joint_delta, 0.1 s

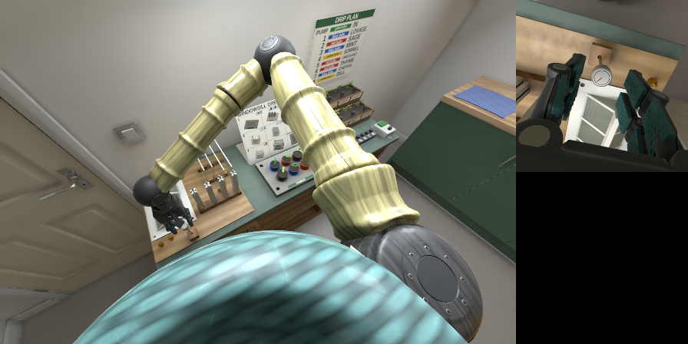R joints 101 12 64 123 -94 -64 106, 469 121 1012, -1 0 -100, -6 100 0, 48. Torso joints 826. Base. Head -25 53. Camera 117 -32 1666, 54 -25 -80, -42 -91 0

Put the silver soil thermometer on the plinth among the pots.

R486492495479511492483500 T501 B500500500 E501500
